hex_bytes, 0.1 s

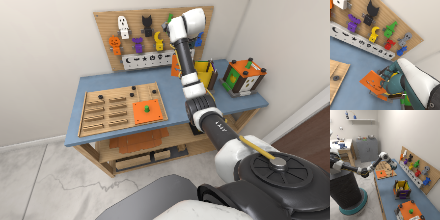R 96 359 655, -1 100 5, 7 -5 100, 0, tips 15 38 123, 21 51 125, 7 50 125, -10 40 60, -21 38 54. Base. Head -29 49. Camera 641, 1 78 63, 100 -2 0

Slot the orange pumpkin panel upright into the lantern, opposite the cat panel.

6EE84F7AF7F68037DCFF8800800800800800800800800800800800800800800800800800800800800
